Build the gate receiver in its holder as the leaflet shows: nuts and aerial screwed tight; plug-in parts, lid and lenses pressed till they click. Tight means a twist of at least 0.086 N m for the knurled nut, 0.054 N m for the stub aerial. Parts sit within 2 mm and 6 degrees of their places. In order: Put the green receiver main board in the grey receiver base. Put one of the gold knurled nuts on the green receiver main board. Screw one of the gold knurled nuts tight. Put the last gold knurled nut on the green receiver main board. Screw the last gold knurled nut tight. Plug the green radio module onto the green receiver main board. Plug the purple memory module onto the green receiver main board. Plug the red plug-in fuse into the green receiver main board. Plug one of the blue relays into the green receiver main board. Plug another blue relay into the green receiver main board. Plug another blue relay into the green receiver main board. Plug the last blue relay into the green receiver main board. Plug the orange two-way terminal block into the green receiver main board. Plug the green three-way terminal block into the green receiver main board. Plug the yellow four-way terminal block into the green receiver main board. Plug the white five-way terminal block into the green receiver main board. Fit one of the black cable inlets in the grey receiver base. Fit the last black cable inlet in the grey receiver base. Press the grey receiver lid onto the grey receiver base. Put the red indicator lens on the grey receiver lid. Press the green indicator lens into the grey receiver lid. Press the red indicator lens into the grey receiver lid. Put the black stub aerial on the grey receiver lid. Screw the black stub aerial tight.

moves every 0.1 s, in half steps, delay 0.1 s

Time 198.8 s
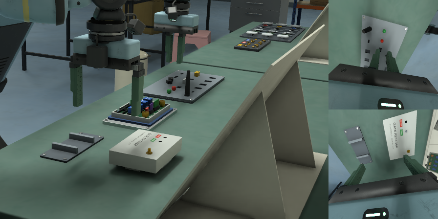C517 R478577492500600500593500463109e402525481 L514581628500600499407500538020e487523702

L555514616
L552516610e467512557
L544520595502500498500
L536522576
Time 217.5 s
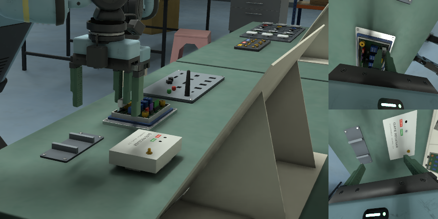C517 R478577492500600500593500463109e402525481 L482590555500600500407500537010e487524631

L500508500
L500510500
L500510502
L500510502
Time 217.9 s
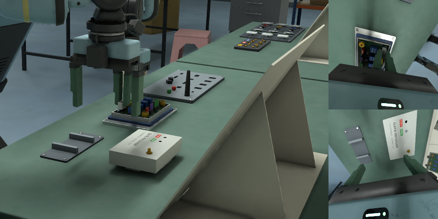C517 R478577492500600500593500463109e402525481 L482592555500600500407500537010e487525631

L500508500
L500508500
L500508500
L500506500
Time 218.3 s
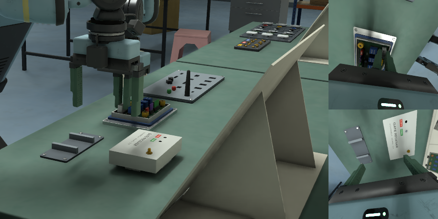C517 R478577492500600500593500463109e402525481 L483594555500600500407500537010e487526631

L500506500
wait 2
L500514500
L500520500
L500522500
